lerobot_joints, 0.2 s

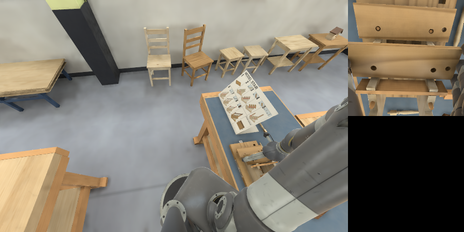R joints -5 27 -21 129 13 31 2, 463 -102 120, 2 -1 -100, 73 -68 2, 152, tips 0 -101 171, 30 94 176, 0 94 176, -30 94 176. Torso joints 871. Base. Camera -5 200 867, 42 33 -84, 62 -78 0
{"j1.pos": -5.2, "j2.pos": 26.6, "j3.pos": -21.3, "j4.pos": 128.6, "j5.pos": 13.1, "j6.pos": 30.7, "j7.pos": 2.4, "grip.pos": 100, "thumb_x.pos": 0.0, "thumb_y.pos": -101.1, "thumb_z.pos": 171.2, "index_x.pos": 30.3, "index_y.pos": 93.9, "index_z.pos": 176.1, "middle_x.pos": 0.0, "middle_y.pos": 93.8, "middle_z.pos": 176.3, "ring_x.pos": -30.3, "ring_y.pos": 94.0, "ring_z.pos": 176.5, "t1.pos": 871.5, "forward.pos": 0.0, "left.pos": 0.0, "turn_left.pos": 0.0}

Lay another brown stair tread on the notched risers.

{"j1.pos": -5.3, "j2.pos": 26.5, "j3.pos": -21.3, "j4.pos": 128.8, "j5.pos": 13.1, "j6.pos": 30.6, "j7.pos": 2.5, "grip.pos": 100, "thumb_x.pos": 0.0, "thumb_y.pos": -85.4, "thumb_z.pos": 178.5, "index_x.pos": 30.3, "index_y.pos": 85.2, "index_z.pos": 179.5, "middle_x.pos": 0.0, "middle_y.pos": 85.2, "middle_z.pos": 179.5, "ring_x.pos": -30.3, "ring_y.pos": 86.0, "ring_z.pos": 179.2, "t1.pos": 871.5, "forward.pos": 0.2, "left.pos": 0.0, "turn_left.pos": 0.0}
